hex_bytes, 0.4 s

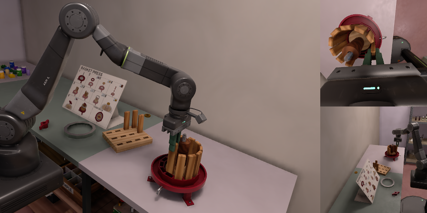R 96 433 705, 1 100 0, -60 1 -80, 11. Base. Camera 643, 4 38 93, 99 -11 0

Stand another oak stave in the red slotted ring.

7FD7FF8AB7EE7E681DFFB800800800
